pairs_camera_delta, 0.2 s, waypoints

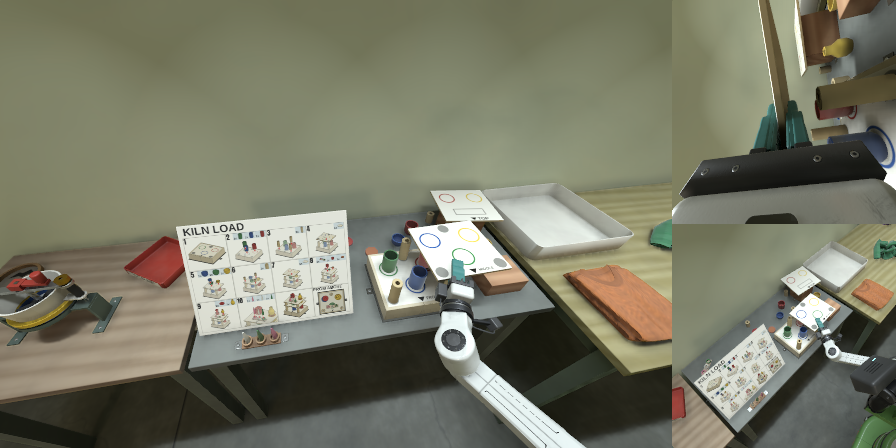R 322 115 670, 33 -64 70, 0 74 67, 13. Base. Camera 1481, 0 -75 -67

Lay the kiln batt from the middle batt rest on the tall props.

position x=-45 y=+3 z=+1 rotation rx=+1.0 ry=+0.6 rz=-0.3 grip=-13
